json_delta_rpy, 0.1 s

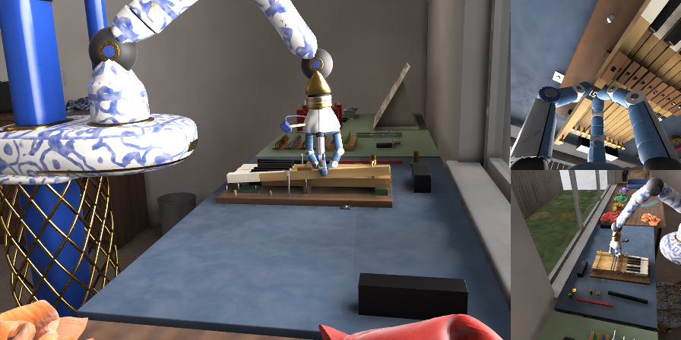R 544 77 841, 5 -4 -100, 0 100 -4, 6, tips 0 -16 145, 5 7 142, -6 7 142. Base. Camera 680 -1158 1137, -24 94 -23, 97 23 -5

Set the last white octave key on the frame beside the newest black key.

{"arm": {"position": {"x": 0.3, "y": 0.3, "z": -3.2}, "rotation": {"roll": 0.0, "pitch": 0.3, "yaw": 0.0}, "grip": 0.10}}
